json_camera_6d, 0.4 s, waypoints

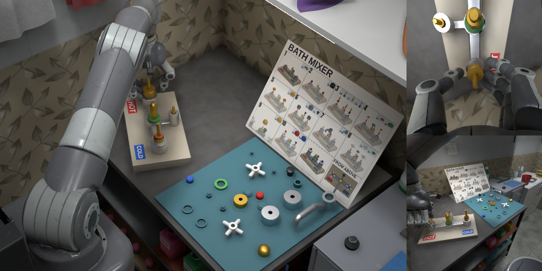R -165 -148 1912, 0 70 71, -99 9 -8, 45, tips 0 -35 176, 30 33 178, 0 33 178, -30 33 178. Base. Camera 1343, 0 -71 -71
{"arm": {"position": [-0.165, -0.148, 1.912], "rotation": [0.119, 0.709, -0.695, -0.993, 0.087, -0.081], "gripper": 0.045, "thumb": [0.000, -0.035, 0.176], "index": [0.030, 0.033, 0.178], "middle": [0.000, 0.033, 0.178], "ring": [-0.030, 0.033, 0.178]}, "base": [0.000, 0.000, 0.000]}

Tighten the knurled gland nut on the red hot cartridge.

{"arm": {"position": [-0.164, -0.148, 1.912], "rotation": [0.665, 0.532, -0.524, -0.746, 0.479, -0.461], "gripper": 0.045, "thumb": [0.000, -0.035, 0.176], "index": [0.030, 0.033, 0.178], "middle": [0.000, 0.033, 0.178], "ring": [-0.030, 0.033, 0.177]}, "base": [0.000, 0.000, -0.001]}
